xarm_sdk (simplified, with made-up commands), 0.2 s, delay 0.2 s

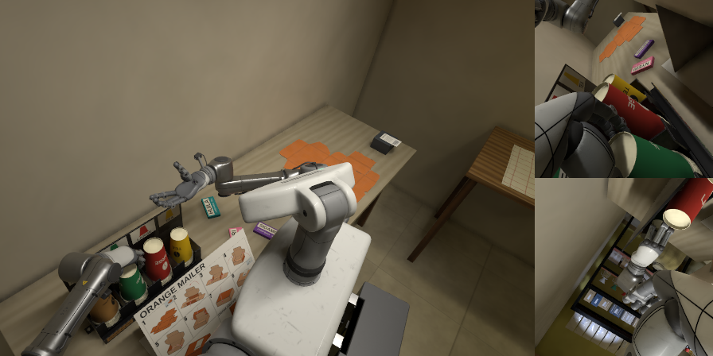R 546 -174 452, 17 68 72, 9 71 -70, 104, tips 9 -10 133, 25 112 135, 6 112 136, -11 113 132. L 574 8 165, 16 -8 -98, 13 99 -5, 60, tips 12 -10 134, 26 -86 135, 7 -87 136, -11 -46 62. Base. Camera 17 325 1164, 28 -67 -69, -87 -48 12
right.set_servo_cartesian([546.5, -174.1, 451.6, -44.2, 3.7, -10.4])
right.set_gripper_position(850)
right.move_thumb(8.7, -10.4, 132.9)
right.move_index(25.0, 112.4, 134.9)
right.move_middle(6.3, 112.4, 135.7)
right.move_ring(-11.2, 112.7, 131.7)
left.set_servo_cartesian([573.7, 7.7, 165.2, -176.8, 9.5, 172.8])
left.set_gripper_position(494)
left.move_thumb(12.0, -10.4, 134.1)
left.move_index(26.1, -86.5, 135.5)
left.move_middle(6.8, -87.3, 136.1)
left.move_ring(-11.4, -46.0, 62.0)
base.move(0.0, 0.0, 0.0)

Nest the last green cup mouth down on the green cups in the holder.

right.set_servo_cartesian([546.5, -174.0, 451.6, -44.2, 3.7, -10.4])
right.set_gripper_position(846)
right.move_thumb(9.2, -10.6, 133.3)
right.move_index(25.4, 112.4, 134.6)
right.move_middle(6.3, 112.6, 135.7)
right.move_ring(-11.1, 112.1, 131.6)
left.set_servo_cartesian([571.6, 7.9, 205.2, -176.8, 9.5, 172.8])
left.set_gripper_position(647)
left.move_thumb(11.0, -3.3, 134.1)
left.move_index(26.1, -97.8, 135.5)
left.move_middle(6.8, -98.2, 135.6)
left.move_ring(-11.4, -44.8, 67.9)
base.move(0.1, 0.1, 0.0)
